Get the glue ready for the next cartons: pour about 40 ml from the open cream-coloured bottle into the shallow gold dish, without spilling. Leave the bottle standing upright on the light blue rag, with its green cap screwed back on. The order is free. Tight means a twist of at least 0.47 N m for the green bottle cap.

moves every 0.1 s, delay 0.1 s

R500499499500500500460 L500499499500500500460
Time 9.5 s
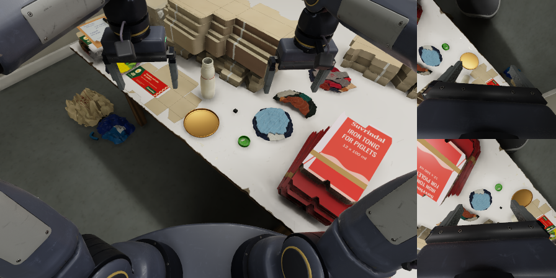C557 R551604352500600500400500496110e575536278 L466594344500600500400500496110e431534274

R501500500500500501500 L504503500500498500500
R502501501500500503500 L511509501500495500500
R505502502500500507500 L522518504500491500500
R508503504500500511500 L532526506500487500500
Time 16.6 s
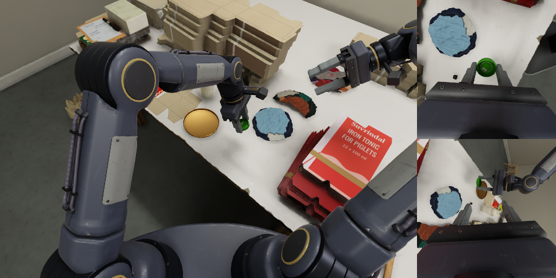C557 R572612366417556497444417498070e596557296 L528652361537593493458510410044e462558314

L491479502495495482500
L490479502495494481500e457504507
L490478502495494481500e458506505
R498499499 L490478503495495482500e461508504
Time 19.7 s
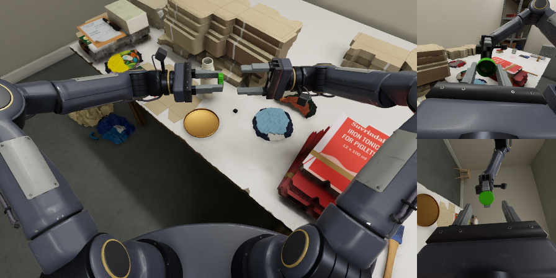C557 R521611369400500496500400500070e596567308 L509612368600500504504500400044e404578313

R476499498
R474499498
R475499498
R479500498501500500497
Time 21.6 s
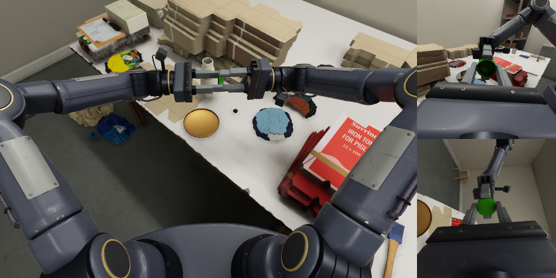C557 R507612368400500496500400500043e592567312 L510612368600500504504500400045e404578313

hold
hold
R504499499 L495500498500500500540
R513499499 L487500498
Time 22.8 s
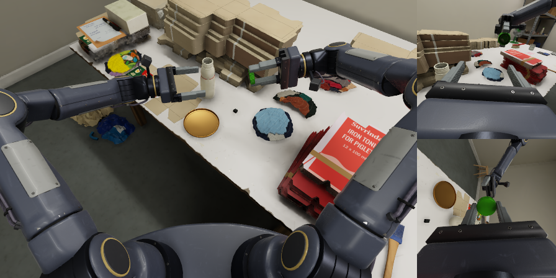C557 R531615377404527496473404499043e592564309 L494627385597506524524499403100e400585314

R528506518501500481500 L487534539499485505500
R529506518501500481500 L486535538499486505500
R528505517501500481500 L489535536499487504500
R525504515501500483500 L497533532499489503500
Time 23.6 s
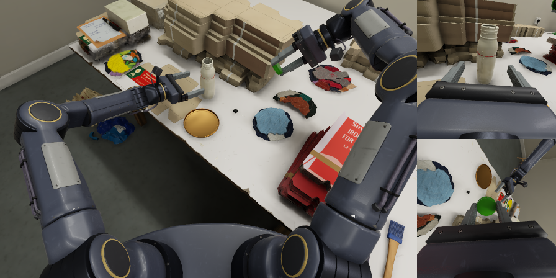C558 R553619390428569497431428498043e584565315 L489655413583517552553500415100e407605324

L501499499
hold
hold
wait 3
L500498499
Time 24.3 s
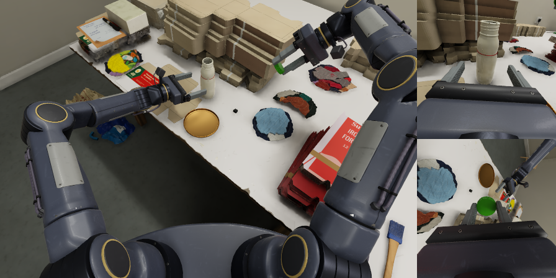C558 R554619391429571497429429498043e584566316 L490656414583517553553500415100e408606324

hold
hold
hold
L505501503500500500493
L512502507
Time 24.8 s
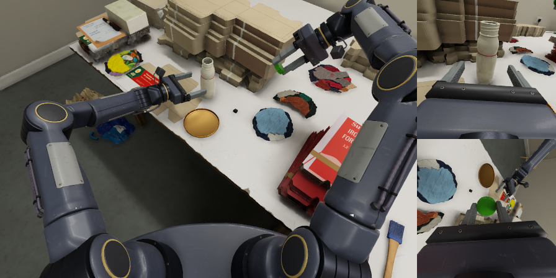C558 R554619391429571497429429498043e584566316 L490656414583517553553500415100e408606324

L518503510
L520504512500500501500
L522504513
L522503512500500500493
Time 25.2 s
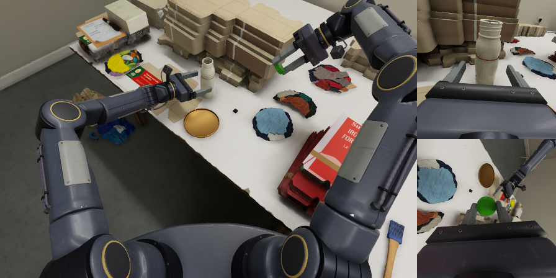C558 R554619391429571497429429498043e584566316 L498658419584517552553500415093e417609329

L518503510
L515502509500500500494
L508501505
hold
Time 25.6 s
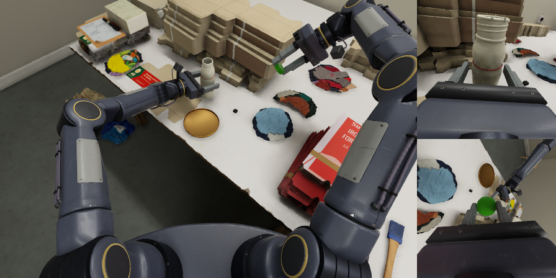C558 R554619391429571497429429498043e584566315 L505659424584518552553500415080e425612332

R499499499
L499499498500500500493
hold
L500499499501500500493
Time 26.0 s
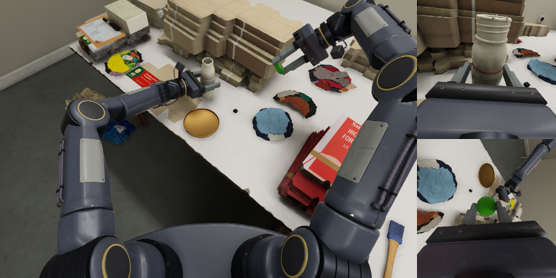C558 R554619391429571497429429498043e584566316 L505659424584518552553500415073e425611332

hold
L500499499500500500493
hold
L499499499500500500493
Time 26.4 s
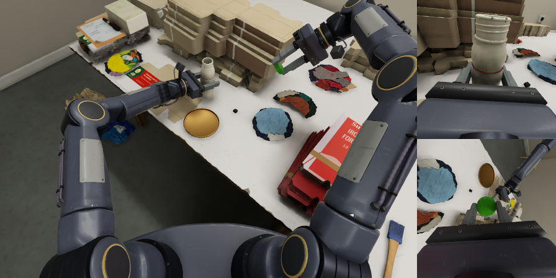C558 R554619391429571497429429498043e584566316 L506659424584518552553500415059e425612332

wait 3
L499499499500500500493
L499498499500500500504
L499491499
L500484497
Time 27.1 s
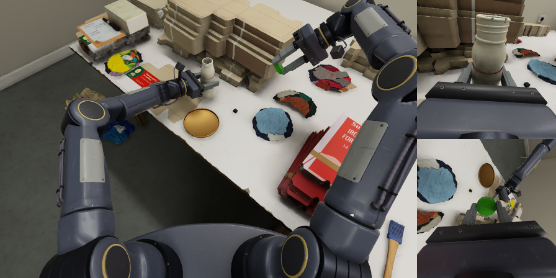C558 R554619391429571497429429498043e584566316 L505659424584518552553500415057e424611332

L501479489496500498500
L501481479492501496500
L500488470488502493500
L501496465486503492500
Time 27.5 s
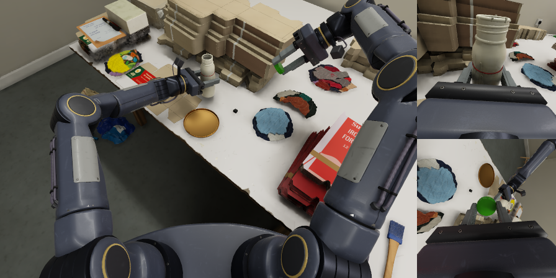C558 R554619391429571497429429498043e584566315 L506653420584518551553494415057e421605330

L502499463484503491500
L502499462484503492500
L501499462484503492500
L501500462484503491500
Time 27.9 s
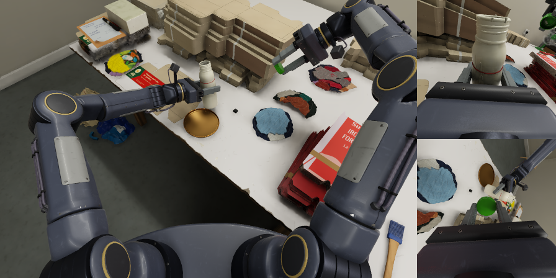C558 R554619391429571497429429498043e584566316 L506652405588519543547469418057e414600327

L502500462484503491500
L502501462484504492500
L502502462484504492500e488500493
L501503462484503492500e487503493
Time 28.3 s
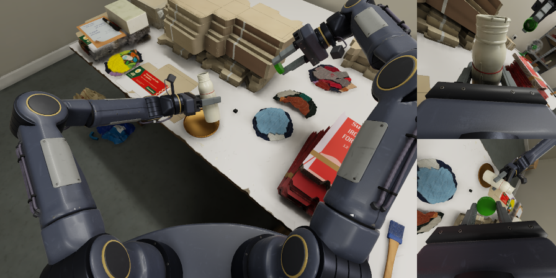C558 R554619391429571497429429498043e584566316 L507653387593517534537442427057e407597322

L501503462484503491500e489503494
L501502463485503492500e491503495
L501503467486503493500e493504496
L501501473489502494500e495503497
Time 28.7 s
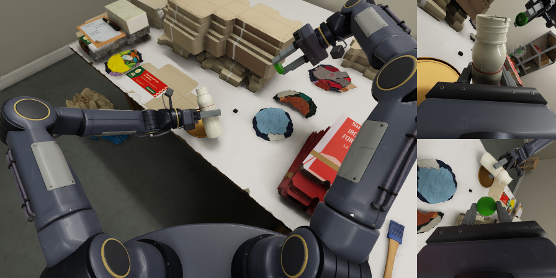C557 R554619391429571497429429498043e584566316 L508655372595512527527423442057e402599320

L501501480491501496500e498503499
L501500486494501497500
L500500492497501498500
hold
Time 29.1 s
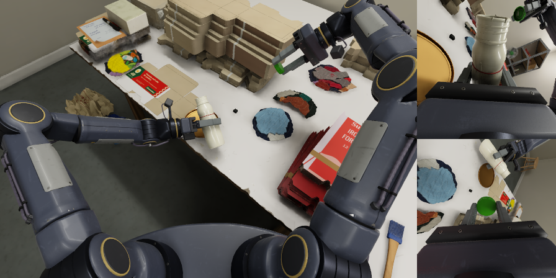C557 R554619391429571497429429498043e584566316 L508656365596510524521416450057e401600319

hold
hold
hold
hold
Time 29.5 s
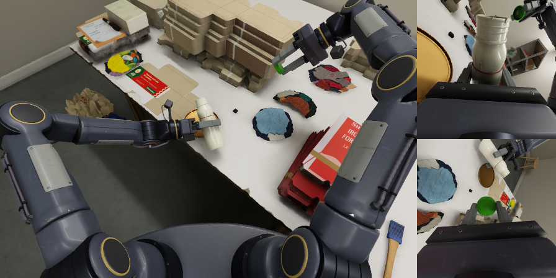C557 R554619391429571497429429498043e584566316 L508656365597509524520415451057e400600319

hold
hold
hold
hold
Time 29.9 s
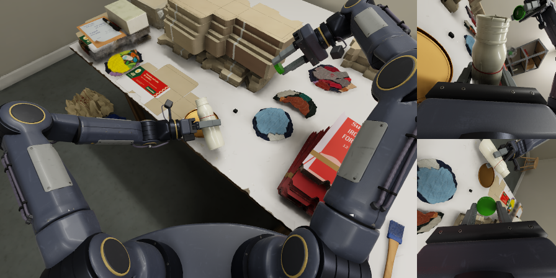C557 R554619391429571497429429498043e584566316 L508656365597509524520415451057e400600319

L500499498498500499500
L501500498496500499500
L501502497494500498500
L501502497492500496500
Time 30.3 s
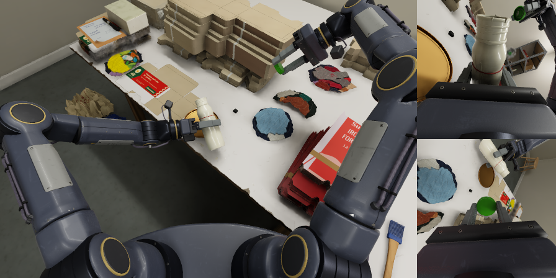C557 R554619391429571497429429498043e584566316 L508656364597509524519413454057e401600319

L500501497490500495500
L500499497490501496500
L501499497490501496500
L501499498490500496500
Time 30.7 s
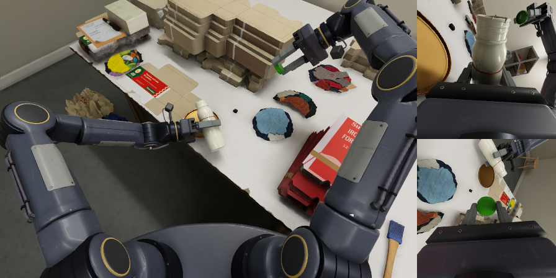C558 R554619391429571497429429498043e584566316 L509657363597507522514408465057e402601320

L501499498493500497500
L500498498495500498500
hold
hold
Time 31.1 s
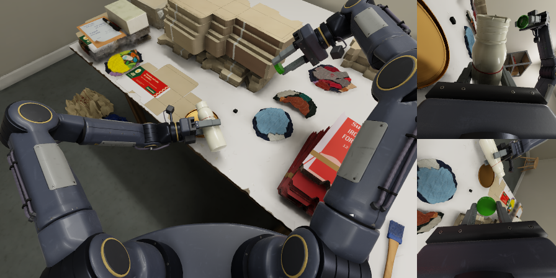C558 R554619391429571497429429498043e584566316 L509657363598505521510404475057e402601320

hold
hold
hold
hold
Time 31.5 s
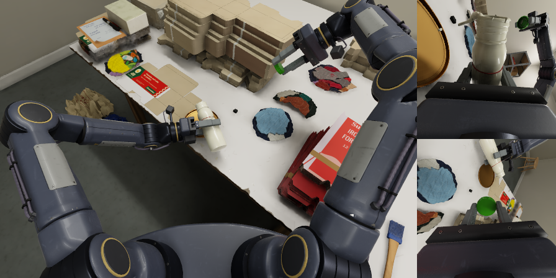C557 R554619391429571497429429498043e584566316 L509657363598505521510403476057e402601320

hold
L500499499499500499500
L500499499497500499500
L499499499496500499500
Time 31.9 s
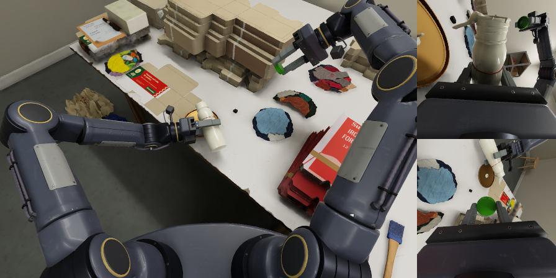C557 R554619391429571497429429498043e584566316 L509657363598504521509403476057e402601320

L499498499497500499500
hold
L500499499
hold
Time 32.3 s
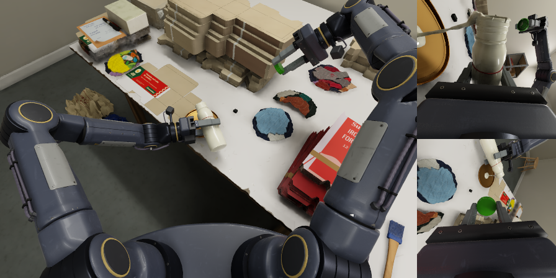C557 R554619391429571497429429498043e584566316 L509657363598504521508402480057e403601321

hold
hold
hold
hold
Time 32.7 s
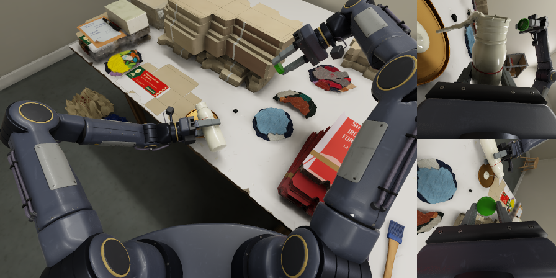C557 R554619391429571497429429498043e584566316 L509657363598504521508402480057e403601321

hold
hold
hold
L500499499499500499500
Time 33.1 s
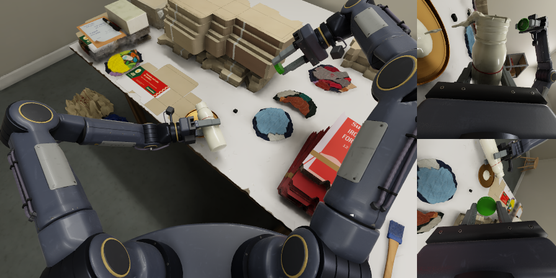C557 R554619391429571497429429498043e584566316 L509657363598504521508402480057e403601321

hold
L500499499498499499500
hold
hold
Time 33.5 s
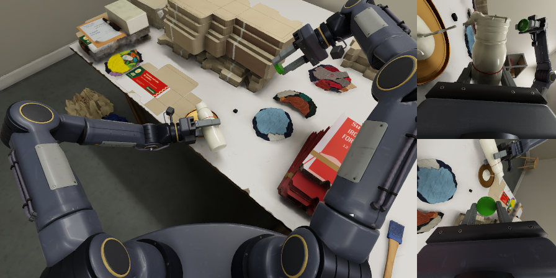C558 R554619391429571497429429498043e584566316 L509657363598503522507402482057e402602321

hold
hold
hold
hold
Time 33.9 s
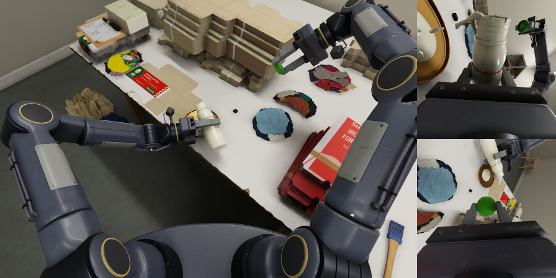C557 R554619391429571497429429498043e584566316 L509657363598503522507402483057e402602320

hold
hold
hold
hold
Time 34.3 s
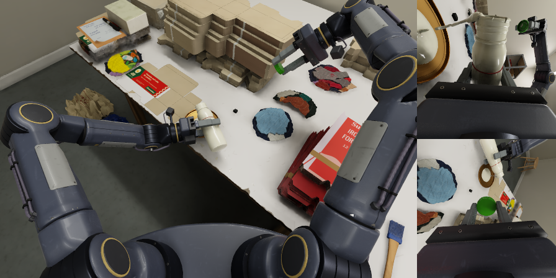C557 R554619391429571497429429498043e584566316 L509657363598503522507402483057e402602320

hold
hold
hold
hold
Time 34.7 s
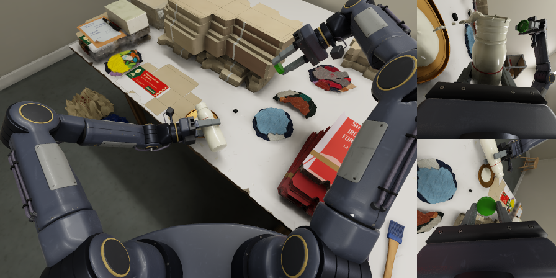C557 R554619391429571497429429498043e584566316 L509657363598503522507402483057e402602320

hold
hold
hold
hold
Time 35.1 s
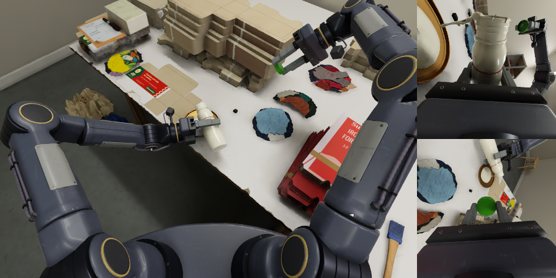C557 R554619391429571497429429498043e584566316 L509657363598503522507402483057e402602320

hold
hold
hold
hold
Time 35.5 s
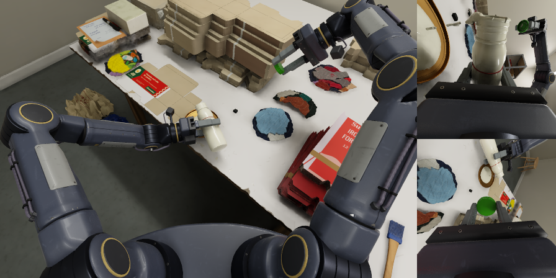C557 R554619391429571497429429498043e584566316 L509657363598503522507402483057e402602320

hold
hold
hold
hold
